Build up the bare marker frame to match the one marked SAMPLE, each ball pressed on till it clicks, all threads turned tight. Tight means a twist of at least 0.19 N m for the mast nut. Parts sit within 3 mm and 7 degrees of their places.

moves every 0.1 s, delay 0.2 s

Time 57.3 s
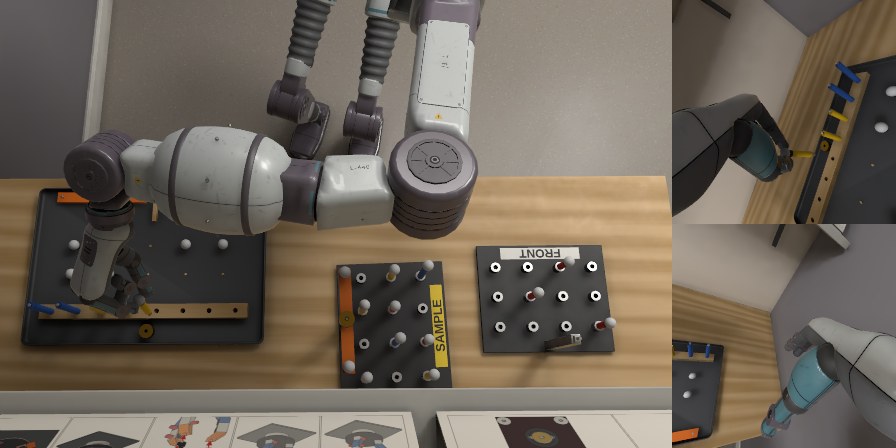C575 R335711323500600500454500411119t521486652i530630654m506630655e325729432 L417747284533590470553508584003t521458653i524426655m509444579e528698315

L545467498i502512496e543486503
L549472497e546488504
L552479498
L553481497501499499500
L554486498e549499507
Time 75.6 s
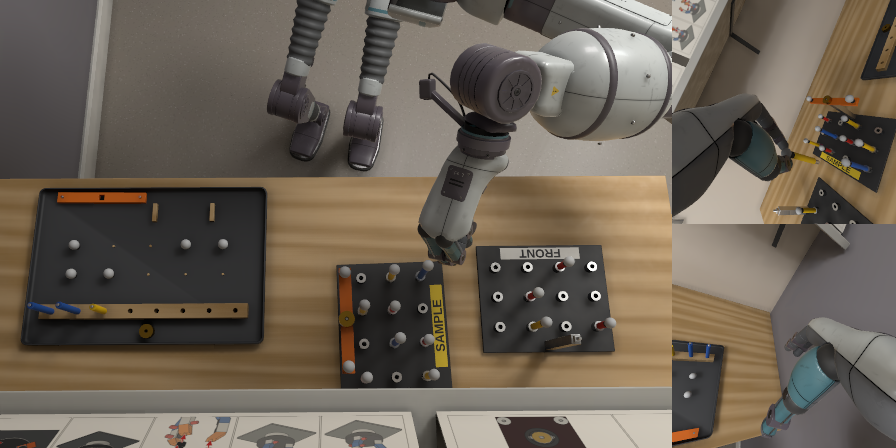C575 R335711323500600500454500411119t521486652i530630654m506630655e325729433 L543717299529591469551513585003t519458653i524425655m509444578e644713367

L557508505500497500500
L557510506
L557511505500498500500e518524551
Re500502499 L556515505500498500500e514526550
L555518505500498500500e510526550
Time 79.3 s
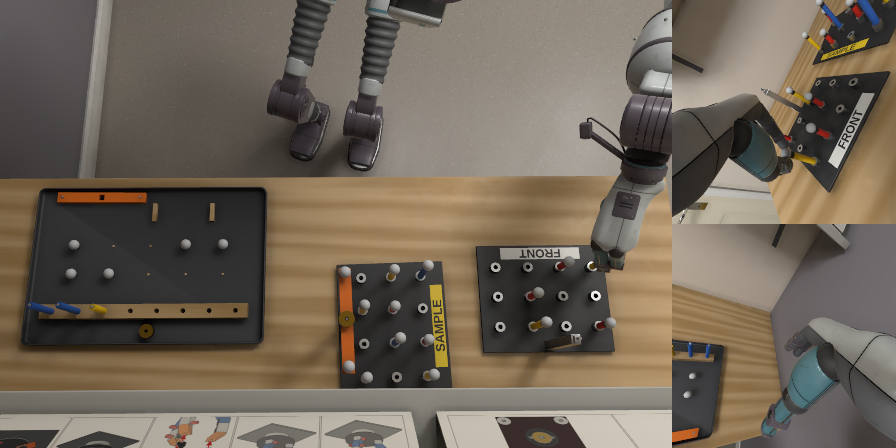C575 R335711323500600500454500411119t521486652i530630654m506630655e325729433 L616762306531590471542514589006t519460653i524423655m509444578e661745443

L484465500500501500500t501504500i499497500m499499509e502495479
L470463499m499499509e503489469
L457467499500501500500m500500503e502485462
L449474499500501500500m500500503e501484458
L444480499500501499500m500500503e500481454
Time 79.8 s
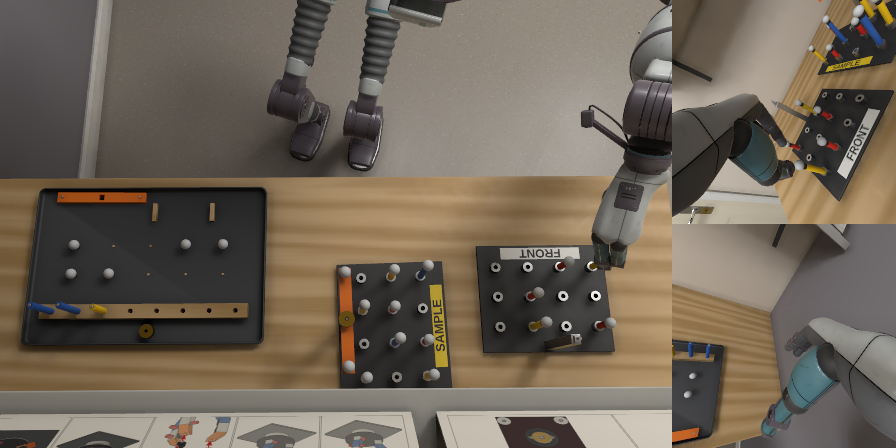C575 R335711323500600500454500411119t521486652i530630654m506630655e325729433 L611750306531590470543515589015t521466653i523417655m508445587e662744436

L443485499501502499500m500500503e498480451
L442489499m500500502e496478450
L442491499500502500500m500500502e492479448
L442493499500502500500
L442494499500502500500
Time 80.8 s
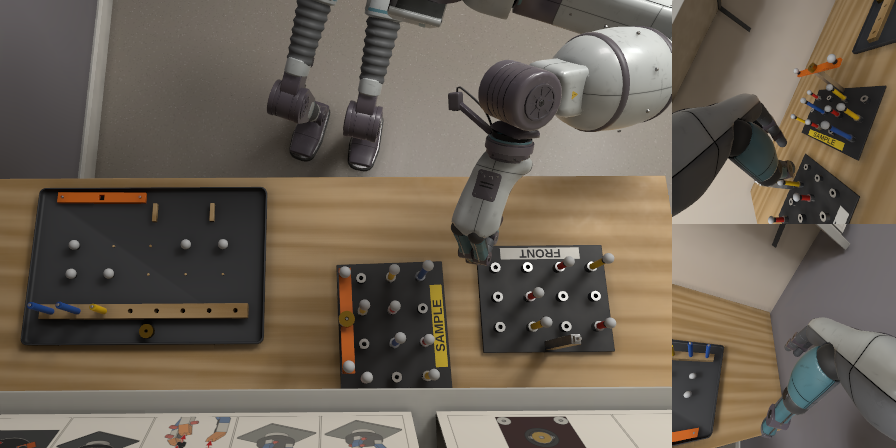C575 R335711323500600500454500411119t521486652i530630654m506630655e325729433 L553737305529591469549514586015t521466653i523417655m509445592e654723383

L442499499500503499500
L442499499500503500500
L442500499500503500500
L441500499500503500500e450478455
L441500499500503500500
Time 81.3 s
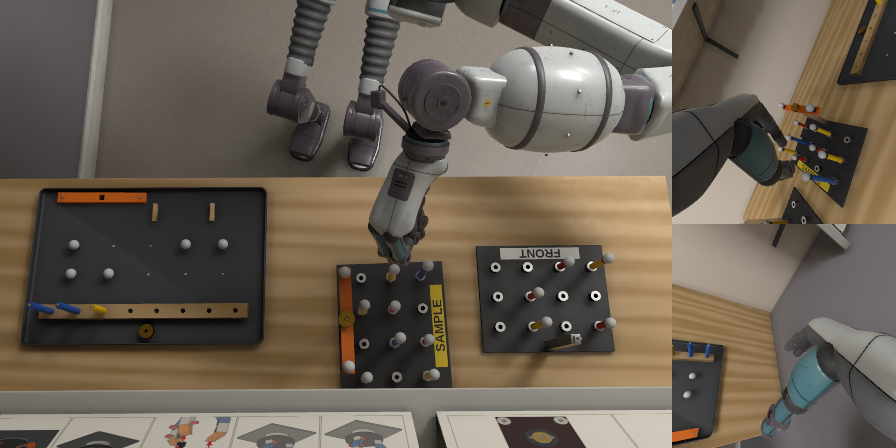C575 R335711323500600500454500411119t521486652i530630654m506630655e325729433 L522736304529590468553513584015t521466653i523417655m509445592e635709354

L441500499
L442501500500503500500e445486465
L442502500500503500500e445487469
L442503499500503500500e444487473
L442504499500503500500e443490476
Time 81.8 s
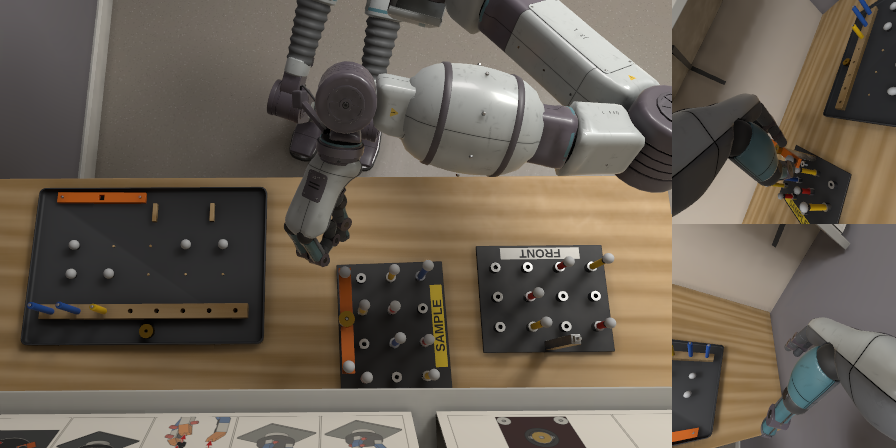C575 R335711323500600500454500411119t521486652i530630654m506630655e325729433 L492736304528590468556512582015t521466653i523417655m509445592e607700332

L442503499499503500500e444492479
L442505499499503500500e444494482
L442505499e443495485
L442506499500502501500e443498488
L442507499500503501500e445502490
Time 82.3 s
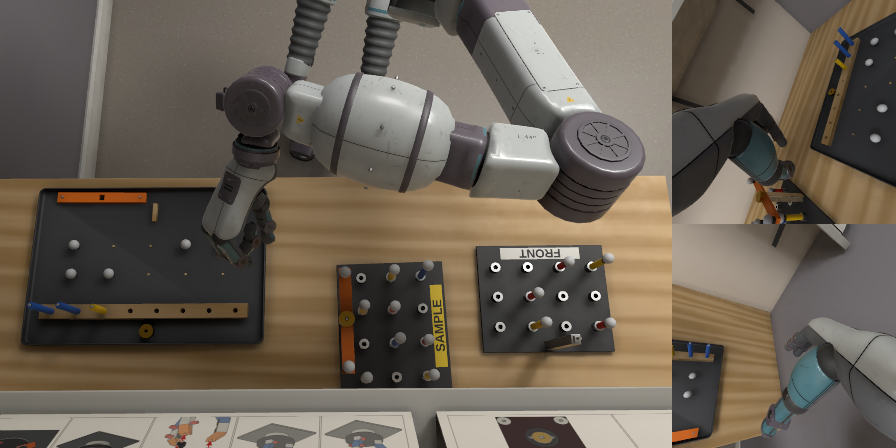C575 R335711323500600500454500411119t521486652i530630654m506630655e325729433 L462738303527590467560511579015t521466653i523417655m509445592e577695320

L442508499499503500500e446503492
L443510499499503500500e445504495
L443512499e446503498
L443514498499502501500e447506500
L444516498499503501500e450510501
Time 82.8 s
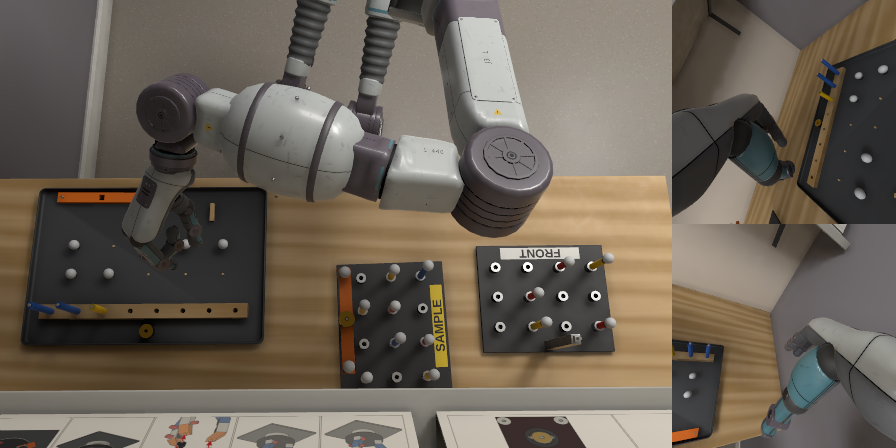C575 R335711323500600500454500411119t521486652i530630654m506630655e325729433 L432742303526590466563511577015t521466653i523417655m509445592e548695315

L446520499e450512503
L448526499e453515504
L452531499499502501500e456517505
L462539499e466523503
L473541498e475524502
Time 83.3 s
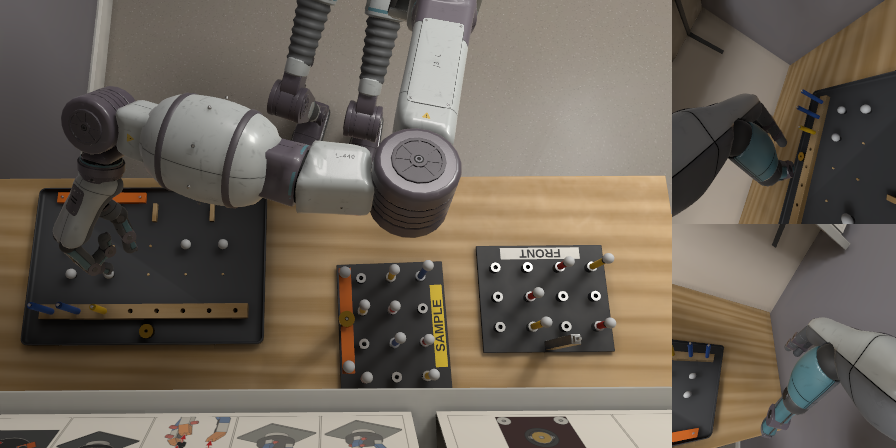C575 R335711323500600500454500411119t521486652i530630654m506630655e325728433 L403751302525590466565510575015t521466653i523417655m509445592e520699316

L487540498e488523499
L496530498e497516498
L501517499
L501505500
hold
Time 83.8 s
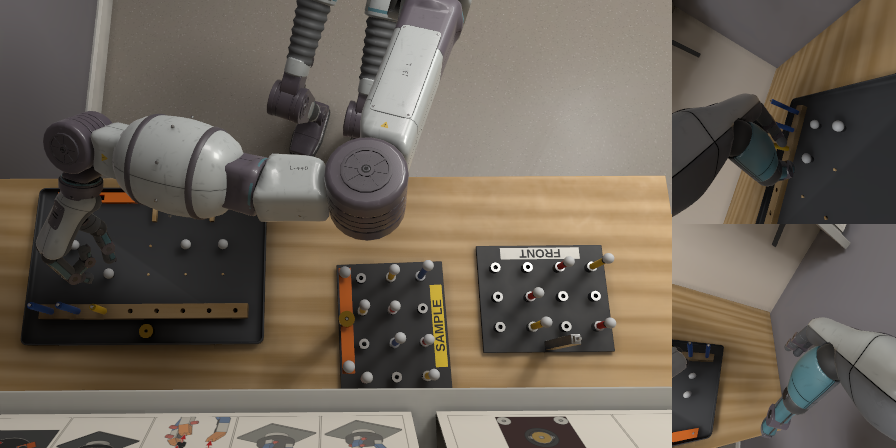C575 R335712323500600500454500411119t521486652i530630654m506630655e325729432 L390770302525590465566511574015t521466653i523417655m509445592e508710317

hold
L500511499501500500500
L500520499501501499500
L500523499
L500517500t500499500i500503500e498506500
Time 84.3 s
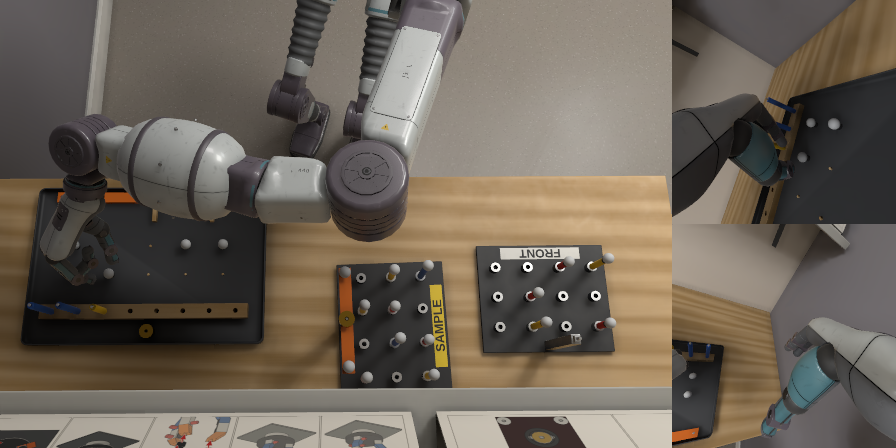C575 R335711323500600500454500411119t521486652i530630654m506630655e325729433 L391773302524590465566511574015t521466653i523417655m509445592e509711316

L500512501t501495500i501506500
L500507501t501492500i501506500
L500505500t501496500i501506500
Lt500497500i501505500
Lt500497500i500501500
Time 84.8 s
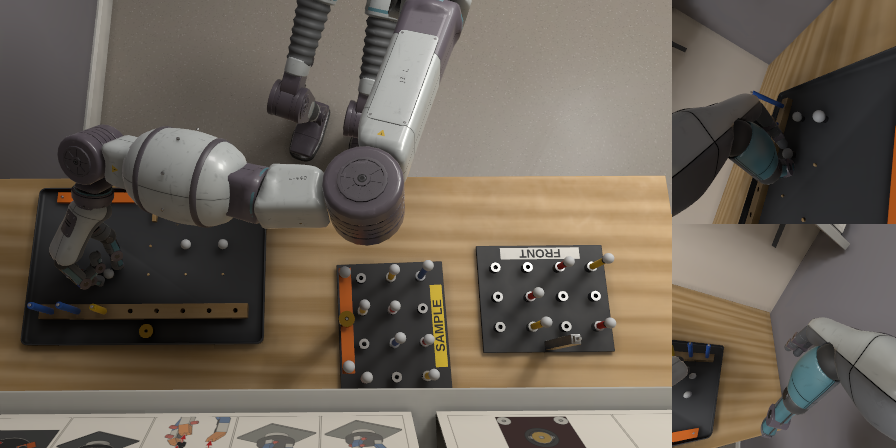C575 R335711323500600500454500411119t521486652i530630654m506630655e325729433 L391781302525590465567510574008t521462653i524422655m509445592e508716316

Lt500499500i500503499
Lt501495499i501507498m500500498
L501499500t501492498i502511497m500501496
L500493500t501491497
L500484500t501490497i502510497m500500496
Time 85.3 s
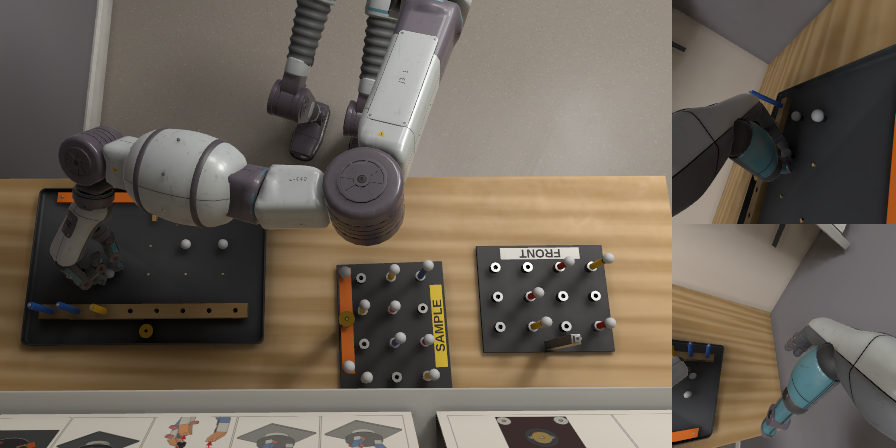C575 R335711323500600500454500411119t521486652i530630654m506630655e325729433 L390782302525590465567510574004t522460653i524425655m509445592e508716316

L500472498i501510497m500500496
L500463495m500500496e502481502
L500458488m500500496e505477502
L500458479e505477503
L500469468m500500496e506487501
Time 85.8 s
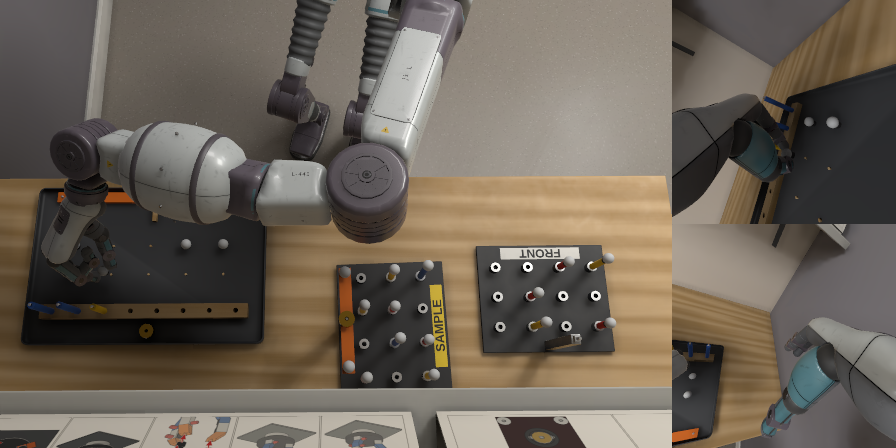C575 R335711323500600500454500411119t521486652i530630654m506630655e325729433 L391772301525590465567510574003t521459653i524427655m509446586e509711316

L499482463e505494499
L500500470m500499497
L499508480
L499508491
hold
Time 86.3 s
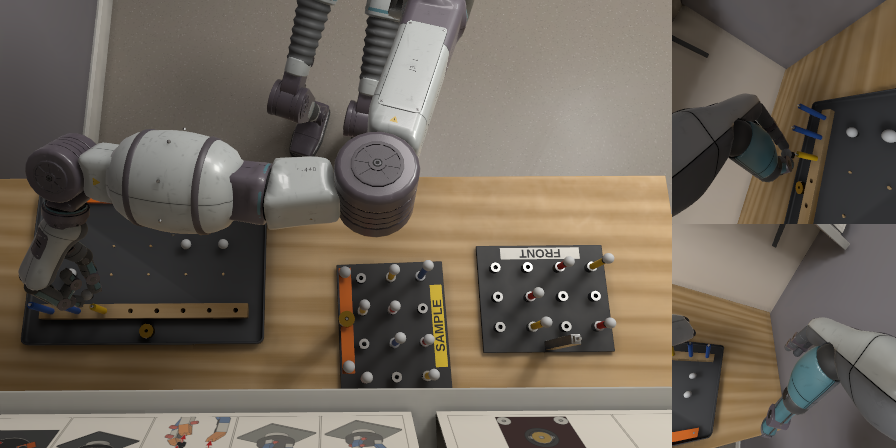C575 R335711323500600500454500411119t521486652i530630654m506630655e325729433 L391759286525590465567510574003t521459653i524427655m509445580e511705317

hold
hold
L500503499
L499506499500500499500
L499507499
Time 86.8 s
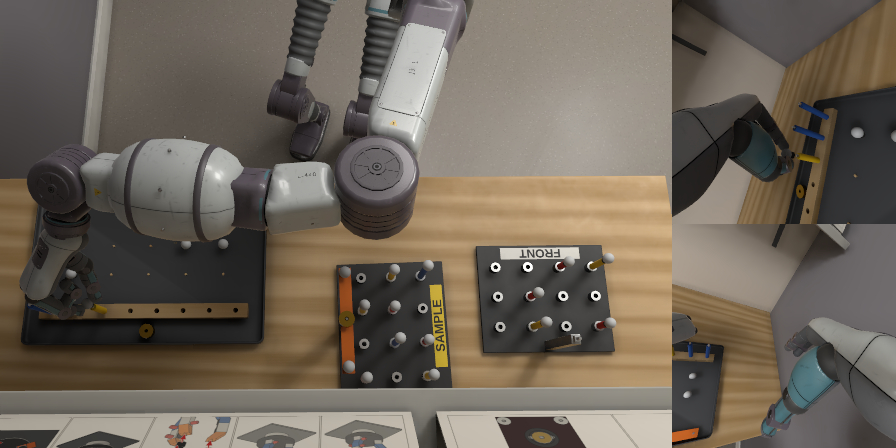C575 R335711323500600500454500411119t521486652i530630654m506630655e325729433 L390760284525590465567510574004t521459653i524427655m509445580e511707316

L499506500500500499500
L500505500
L500504501
hold
L500501500
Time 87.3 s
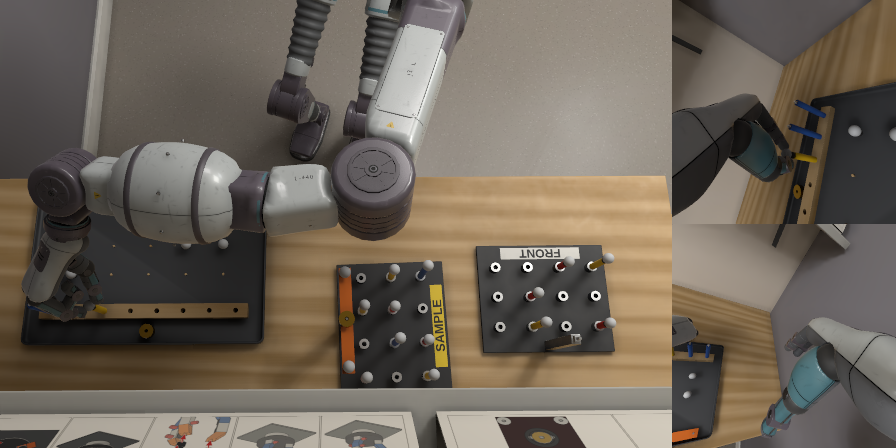C575 R335711323500600500454500411119t521486652i530630654m506630655e325729433 L390763284526590465567509574004t521459653i524427655m509445580e510708316

hold
hold
L500505500t503484495i502515495
L500509500t504479493i503520493
L500511500
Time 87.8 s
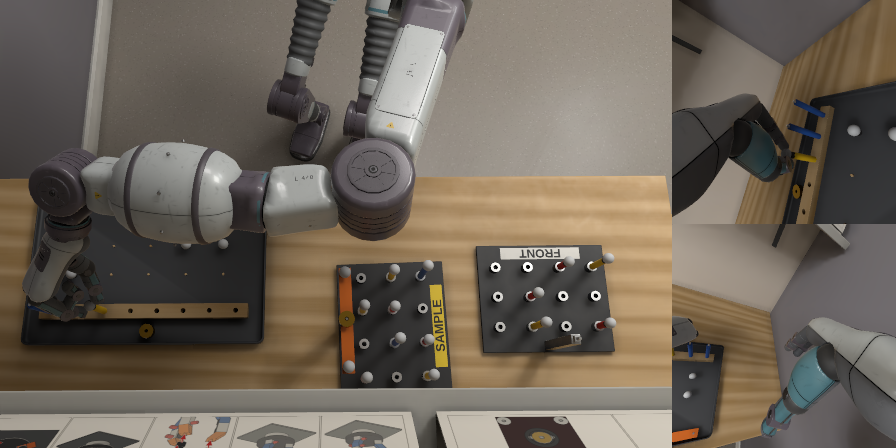C575 R335711323500600500454500411119t521486652i530630654m506630655e325729433 L390764284526590465567509574004t521459653i524427655m509445580e510709316

L500512499m500500499
hold
Lt504481494i504522492
L501506499e500499500
L501500499e499494501
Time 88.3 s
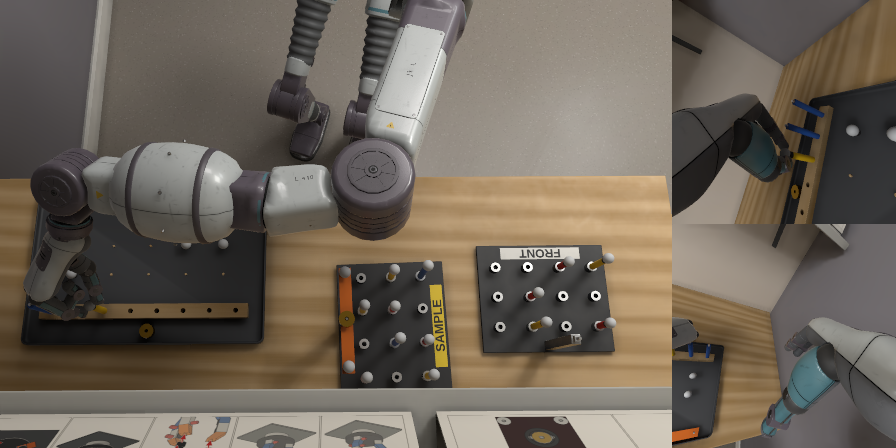C575 R335711324500600499454500411119t521486652i530630654m506630655e325729433 L390765284526590465567510574002t520458652i524426655m509445579e510710316

L500493499
L500486499
L500483500
L500485501
L500492501
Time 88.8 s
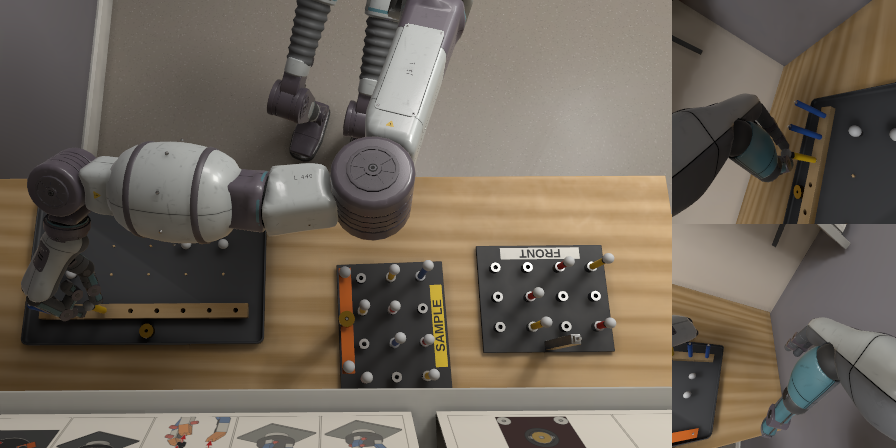C575 R335711323500600500454500411119t521486652i530630654m506630655e325729433 L390762284526590465567509574002t521459653i525427655m509445579e510707317

hold
hold
hold
hold
L502487500t502481494i502519493
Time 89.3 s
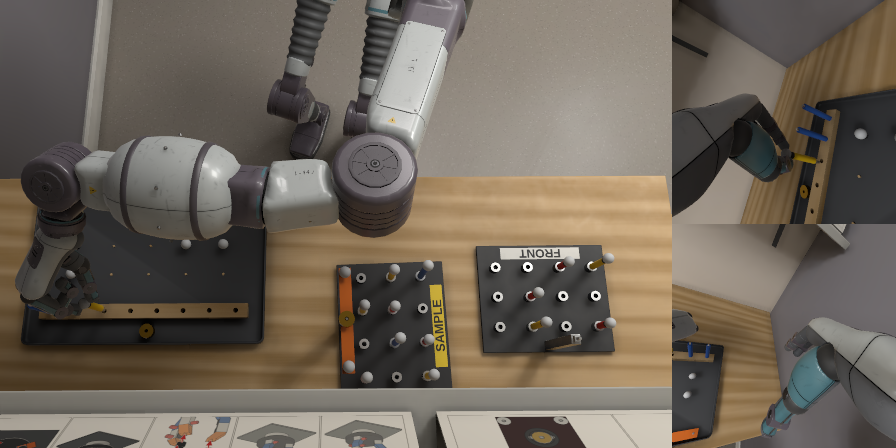C575 R335711323500600500454500411119t521486652i530630654m506630655e325729433 L390758284526590465567509574002t521459653i525427655m509445579e510705317

L505474500t502484495i502517494
L514461500t502485496i502516495e513479501
L524458501t503486496i503515495e524475500
L536458501t502487496i502514495e535476498
L544464502e543480497
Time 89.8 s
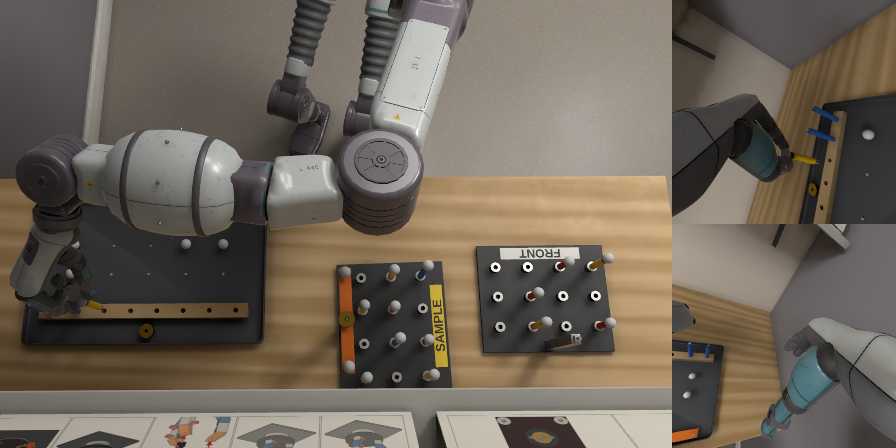C575 R335711323500600500454500411119t521486652i530630654m506630655e325729433 L392749284526590465567509574003t520459653i524427655m509445579e513701317

L550472501i502512496e548487496
L552477501t502487496e551490497
L554482501501500499500e553491499
L555484502e555493501
L557488503501500500500e556498502
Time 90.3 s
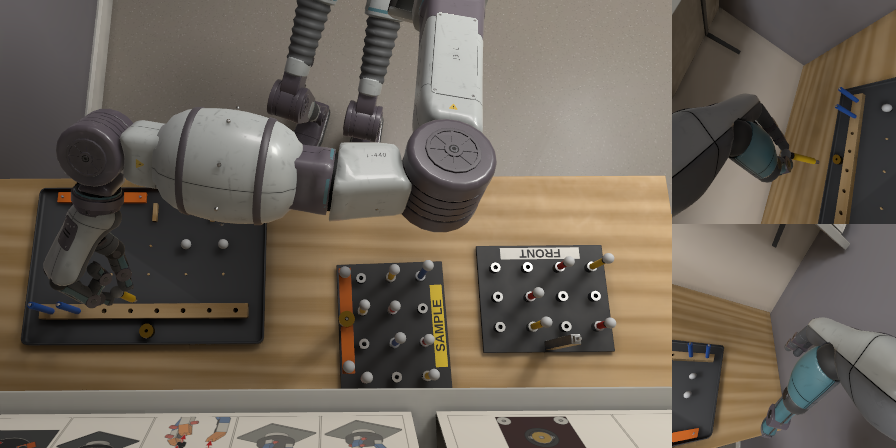C575 R335711323500600500454500411119t521486652i530630654m506630655e325729433 L415732285525590464567510573003t520459653i524427655m509445579e535692316

L557490502501500500500e557500504
L558492502t503488497i501511497e556500507
L558494502501500499500e557504509
L558496502e558507511
L557497501501501500500e557508514
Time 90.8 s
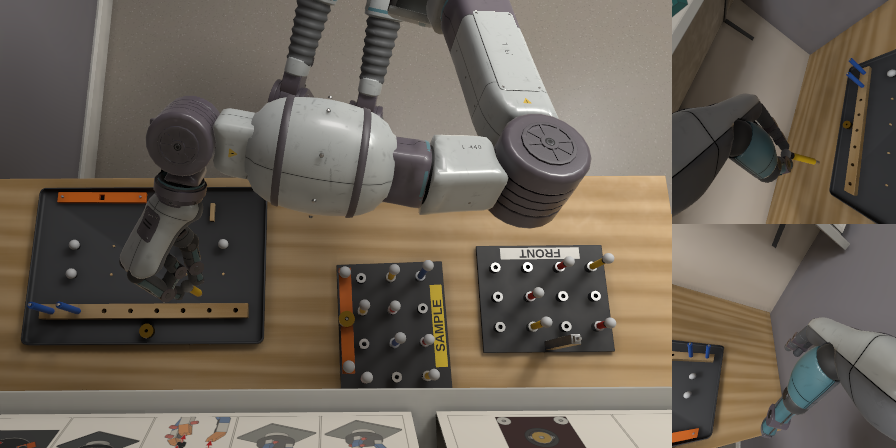C575 R335711323500600499454500411119t521486652i530630654m506630655e325729433 L444725286524590464568511573003t520459653i524427655m509445579e564690318

L558497501e557509517
L558498502e556509520
L558499502e556510523
L557500502500500500500
L557500502500501500500
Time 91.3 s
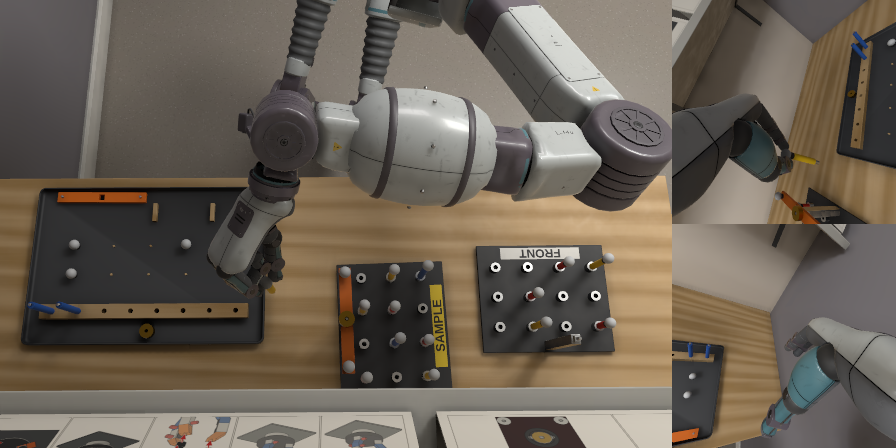C575 R335711323500600500454500411119t521486652i530630654m506630655e325729433 L473723287524590463569511572003t520459653i524427655m509445579e593695326

L558501502
L558502502e550517534
L557503502e548516537
L557503502500500500500e547519540
L557505502500501500500e544519543
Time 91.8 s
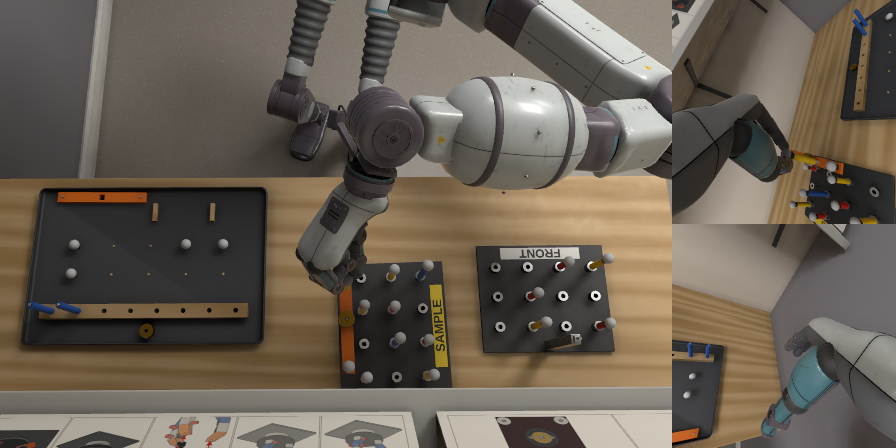C575 R335711323500600500454500411119t521486652i530630654m506630655e325729433 L503724288523590463570512571003t520459653i524427655m509445579e621703342

L557507502
L557509502
L556510502
L555513502
L555516502500501500500
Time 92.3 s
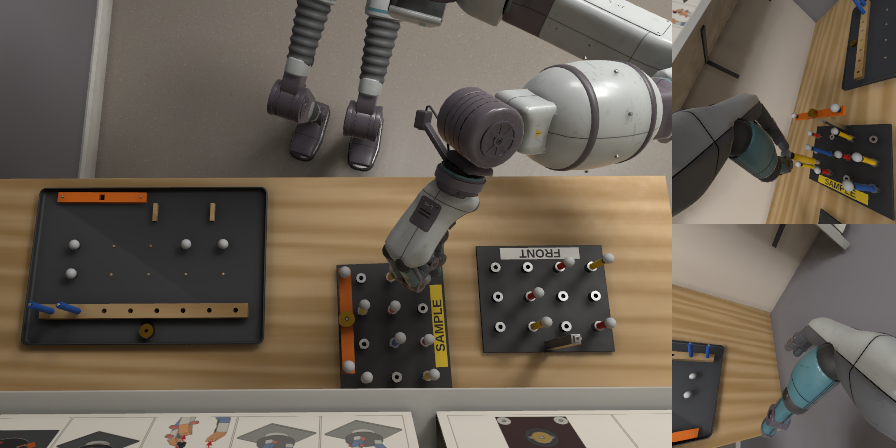C575 R335711323500600500454500411119t521486652i530630654m506630655e325729433 L532726290523590462570512570003t520459653i524427655m509445579e643714364

L554520502
L551526502
L545532502
L535539501e514516542
Re501502498 L525543501e509515534
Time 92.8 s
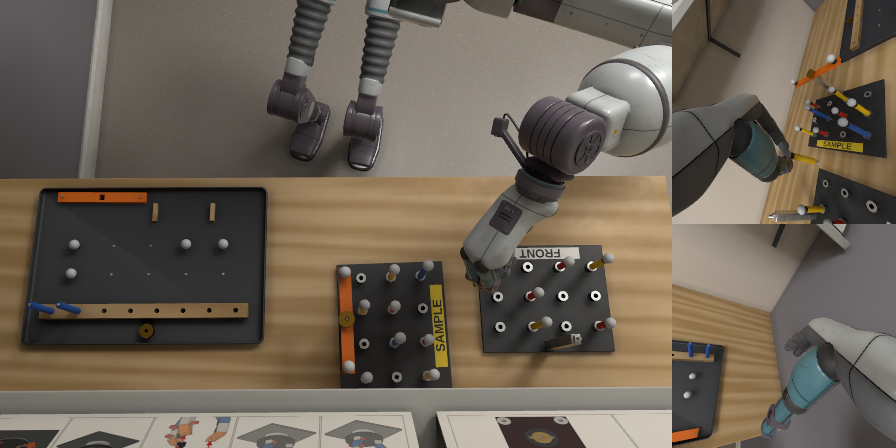C575 R335711323500600500454500411119t521486652i530630654m506630655e325729433 L560736291522589461571512569003t520459653i524427655m509445579e657725390

L514538500
L505527500500500501500
L501517501
L500506501
hold
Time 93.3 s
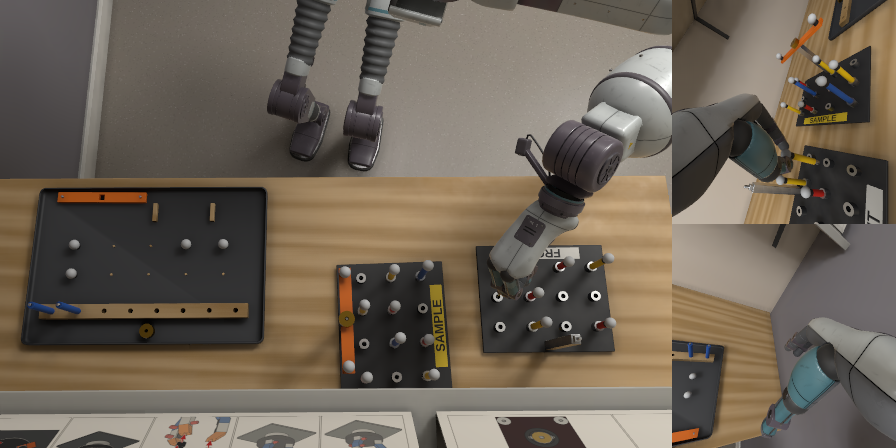C575 R335711323500600500454500411119t521486652i530630654m506630655e325729432 L572754291522590462571512569003t520459653i524427655m509445579e661731405

hold
L499503499500500501500
L498506499500500502500
L498508499
L499507500
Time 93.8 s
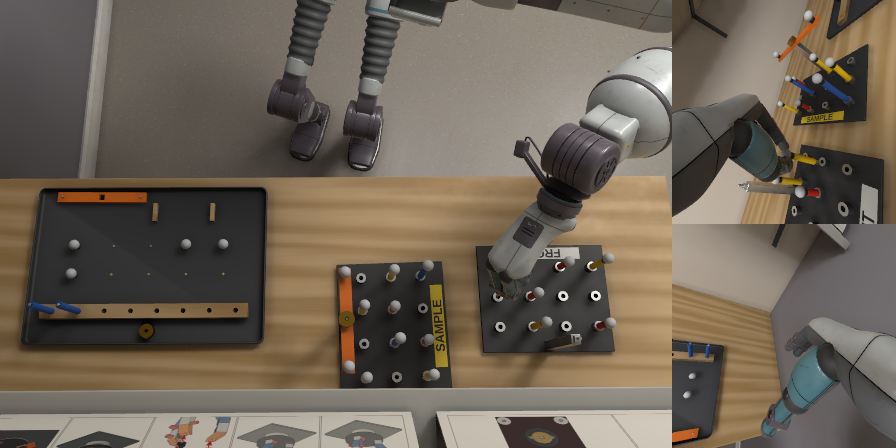C575 R335711323500600500454500411119t521486652i530630654m506630655e325729432 L572756291522590462571513569003t520459653i524427655m509445579e661731406

L500506500t501488497i502512496
L500506500
L500504500
hold
hold
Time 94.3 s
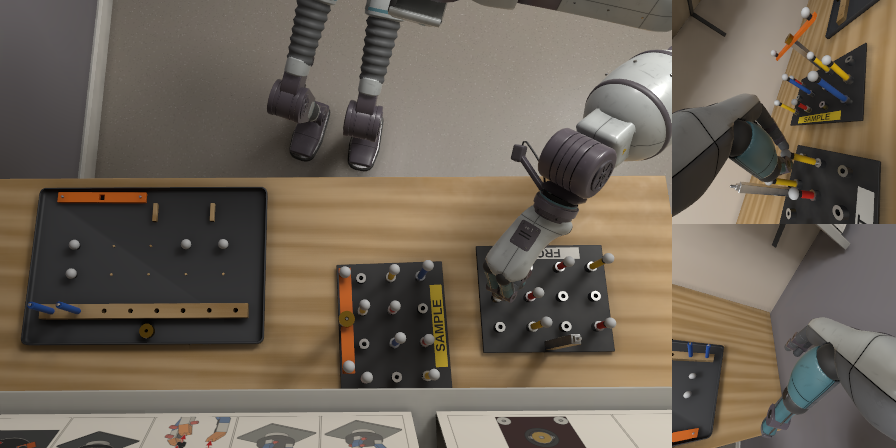C575 R335711323500600500454500411119t521486652i530630654m506630655e325729432 L571760291520590462571513569003t519459653i524427655m509445579e661731407

L500503500
L500506500t502490497i501508497
L500506500t501497499i501503499
L500504500t500501500i500499500
hold
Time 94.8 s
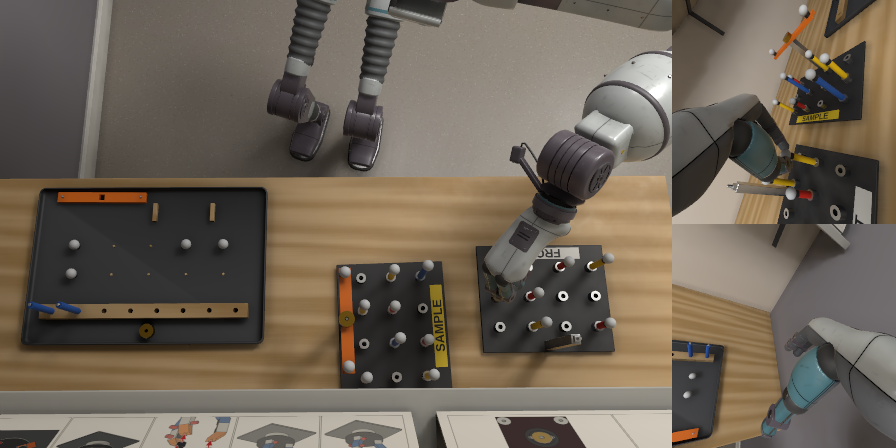C575 R335711323500600500454500411119t521486652i530630654m506630655e325729432 L571761291520590462571513569003t519459653i524427655m509445579e661731407

Lt500501500
Lt500501500i500499500
L500498500t500503500i499497500
L500488500t501507500i499492500m500501503
L497476500t502506500i499492500m500500505
L485465501t502503500i499495500m500503507
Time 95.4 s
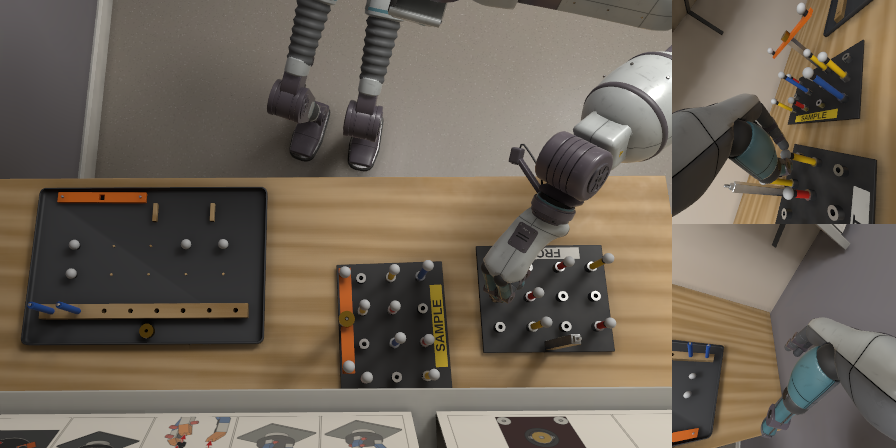C575 R335711323500600500454500411119t521486652i530630654m506630655e325729432 L571762291520590462571513569007t519462653i524424655m509445579e661731407

L472461501m500501508
L459466502t501499500m500499505
L450474502500501499500m500499505
L445480503
L444484503m500500503
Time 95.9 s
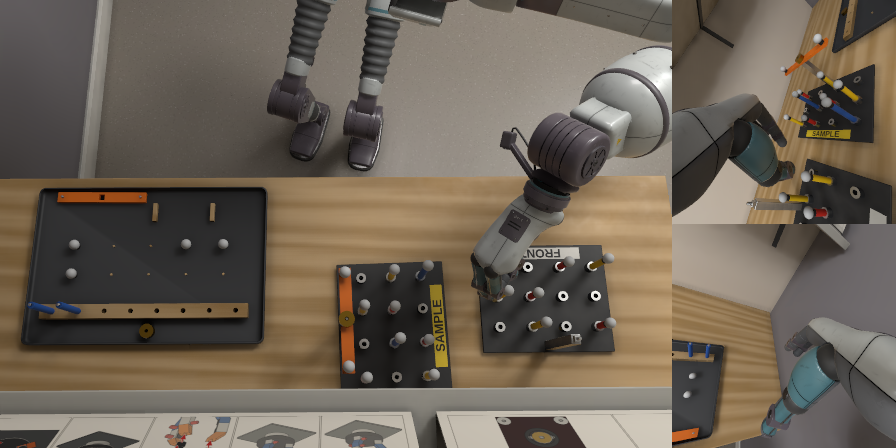C575 R335711323500600500454500411119t521486652i530630654m506630655e325729432 L561746292520590462571514569015t521467653i523417655m509446588e658727396

L443489503m500499502
Re499500500 L443491503500501500500e470480448
L442493503
L443493503500501500500
L442495504500501500500
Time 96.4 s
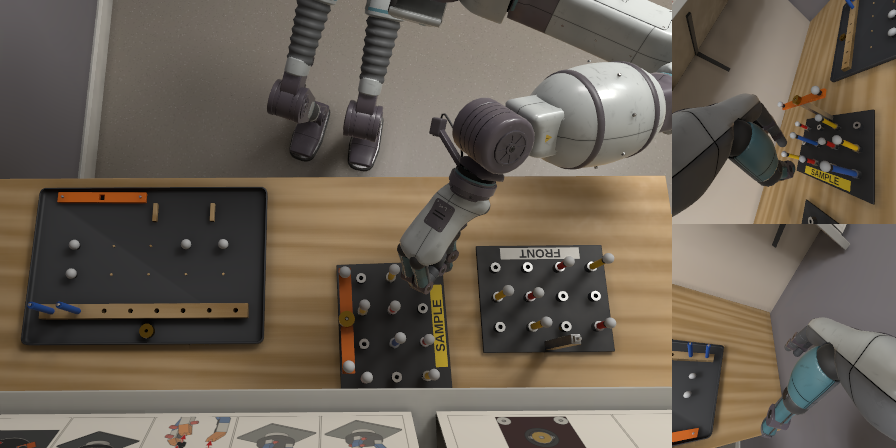C575 R335711323500600500454500411119t521486652i530630654m506630655e325729432 L532739293520590462572513568015t521467653i523417655m509445592e646719369

L442497504500502499500e456479454
L442498504e453481456
L442498503e450482459
L442500503500501500500e449485462
L442499503500502500500e446484466
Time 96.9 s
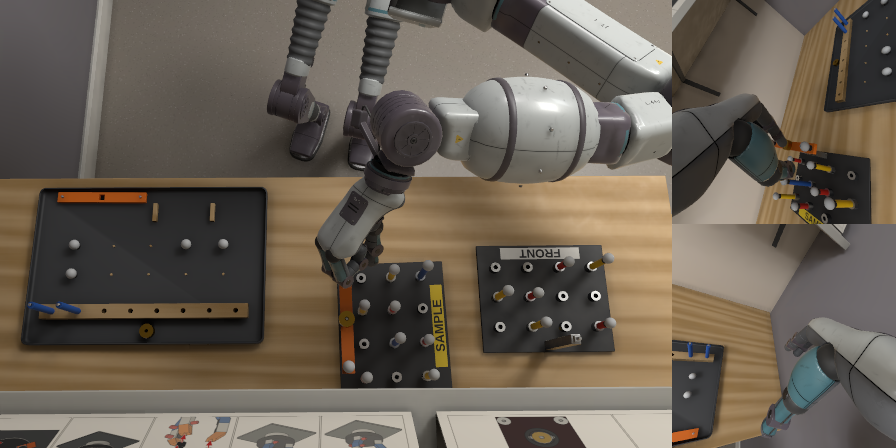C575 R335711323500600500454500411119t521486652i530630654m506630655e325729433 L502736295520590461573512567015t521467653i523417655m509445592e625708344

L442500503e446486469
L442501504e445487472
L442501504500502500500e444490475
L442501503e444492478
L442502503e442493481
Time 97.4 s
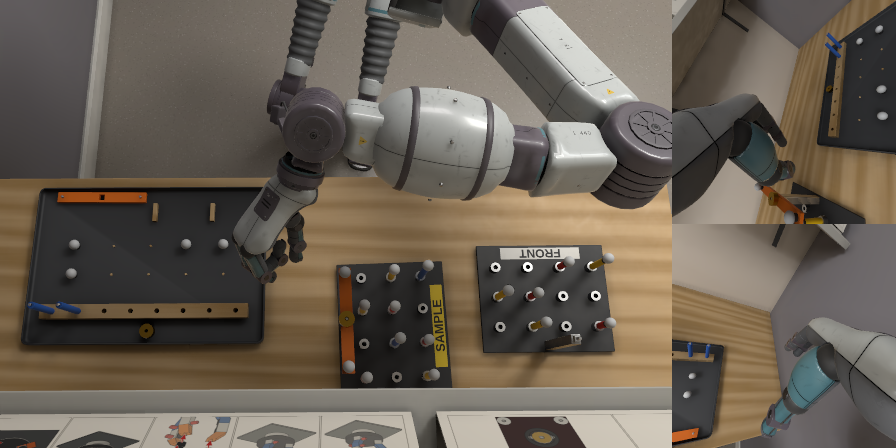C575 R335711323500600500454500411119t521486652i530630654m506630655e325729433 L472737296520590462574511566015t521467653i523417655m509445592e597700326

L442503503499501500500e443494484
L443504503499502500500e442495488
L443505503e444495491
L443505503e445498493
L442506503499501501500e444501495
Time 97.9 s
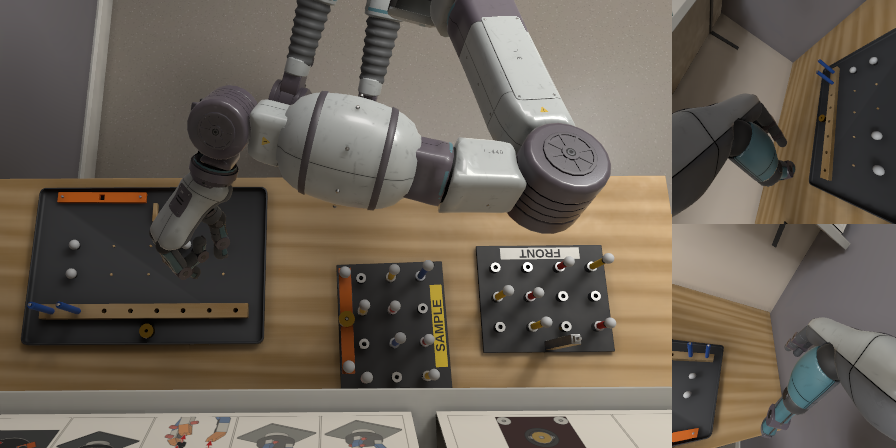C575 R335711323500600500454500411119t521486652i530630654m506630655e325729433 L442738298520590462576511564015t521467653i523417655m509445592e567696317

L443508503500502501500e445502498
L443510503e447504500
L444512503499501500500e447506502
L444514503499501500500e447508504
L445517503e449510506
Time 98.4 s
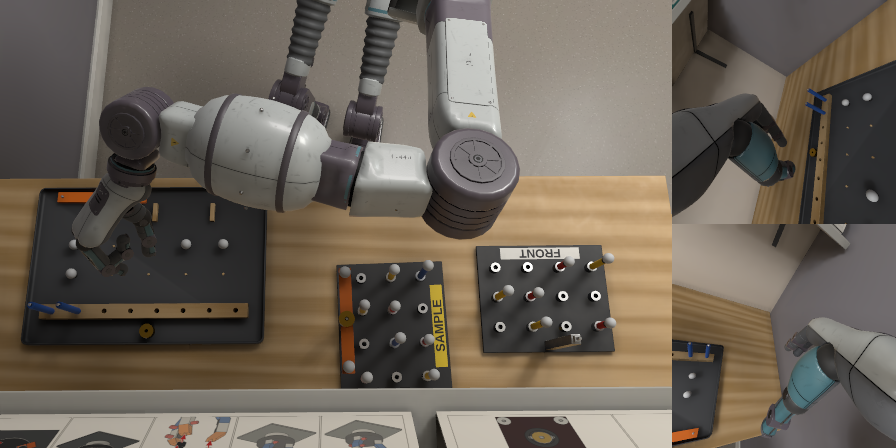C575 R335711323500600500454500411119t521486652i530630654m506630655e325729433 L413741299519591462577510563015t521467653i523417655m509445592e538696315

L447521503499502501500e451511508
L449528502e453514509
L454532501
L464539501
L476544501
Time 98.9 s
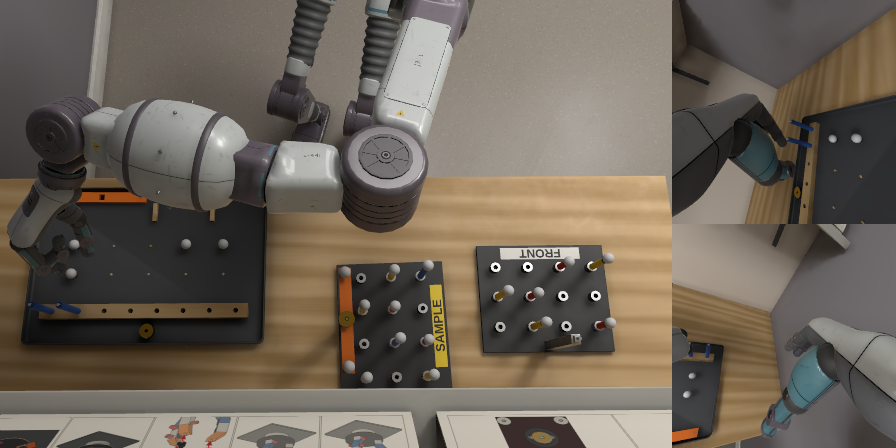C575 R335711323500600500454500411119t521486652i530630654m506630655e325729432 L385752301519590462578510562015t521467653i523417655m509445592e510701318

L488539499e488520501
L497530499
L501516499
L501507500
hold
